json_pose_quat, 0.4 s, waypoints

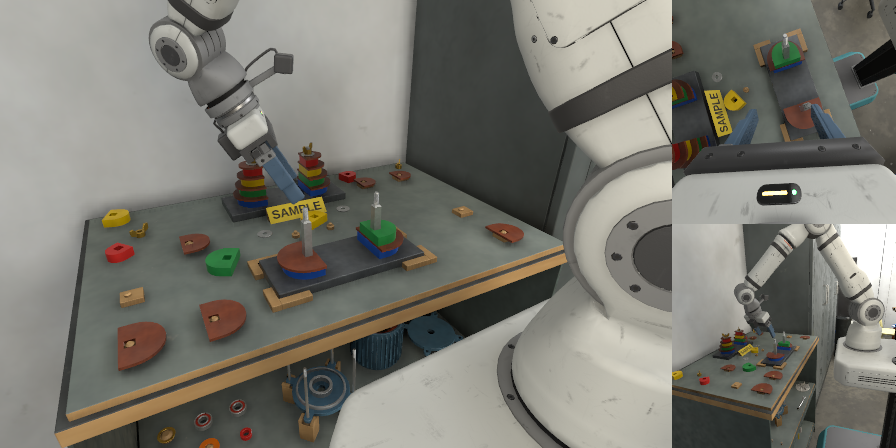R 493 88 151, -15 -48 -86, -96 29 0, 76. Base. Camera -33 296 372, 78 -42 -46, -48 -88 -1
{"arm": {"position": [0.493, 0.088, 0.151], "rotation": [0.210, 0.576, -0.774, 0.154], "gripper": 0.076}, "base": [0.000, 0.000, 0.000]}

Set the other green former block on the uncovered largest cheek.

{"arm": {"position": [0.534, 0.188, 0.061], "rotation": [0.223, 0.489, -0.834, 0.129]}}
